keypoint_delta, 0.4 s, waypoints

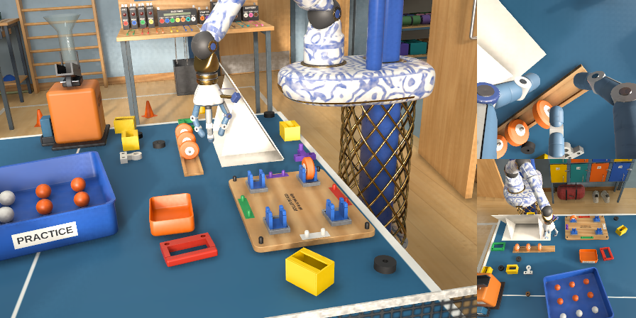R -100 455 1339, 0 100 0, -87 0 -50, 45, tips 0 -30 147, 27 15 147, -26 15 147. Base. Camera 566, -2 37 93, 100 5 0

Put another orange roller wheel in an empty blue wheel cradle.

R428518581511499483488500520i500500500m500500500 B500500500
